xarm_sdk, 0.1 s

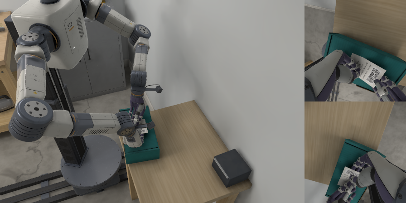R 459 -241 113, 1 85 -52, 17 -51 -84, 15, tips 15 32 124, 21 62 125, 4 62 125, -12 63 122, -28 65 110. L 424 -175 96, -12 -80 -59, -9 -59 81, 0, tips 15 -40 124, 21 -50 125, 5 -46 124, -12 -51 122, -27 -53 109. Base. Camera 638 -912 989, -13 70 -70, 98 18 0
right.set_servo_cartesian([459.3, -240.8, 113.4, -121.7, -8.6, 4.8])
right.set_gripper_position(132)
right.move_thumb(14.8, 31.9, 124.1)
right.move_index(20.9, 61.6, 125.4)
right.move_middle(4.4, 62.0, 124.9)
right.move_ring(-12.4, 62.8, 122.0)
right.move_little(-27.8, 65.0, 109.6)
left.set_servo_cartesian([423.9, -175.2, 95.9, 126.4, -0.1, -8.8])
left.set_gripper_position(0)
left.move_thumb(15.1, -39.7, 123.9)
left.move_index(21.2, -50.2, 125.5)
left.move_middle(4.5, -46.1, 123.6)
left.move_ring(-12.3, -50.7, 121.6)
left.move_little(-27.1, -52.6, 109.3)
base.move(0.0, 0.0, 0.0)

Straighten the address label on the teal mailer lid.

right.set_servo_cartesian([459.8, -241.1, 113.1, -121.8, -8.6, 4.8])
right.move_thumb(14.8, 32.1, 124.0)
right.move_index(21.0, 61.6, 125.4)
right.move_middle(4.5, 62.4, 125.5)
right.move_ring(-12.4, 62.9, 122.0)
right.move_little(-27.9, 65.0, 109.6)
left.set_servo_cartesian([424.4, -174.0, 92.8, 126.1, -0.1, -8.7])
left.move_thumb(15.8, -44.4, 123.3)
left.move_index(20.6, -48.1, 124.6)
left.move_middle(4.4, -49.2, 124.0)
left.move_ring(-12.4, -50.5, 121.9)
left.move_little(-27.0, -52.6, 109.3)
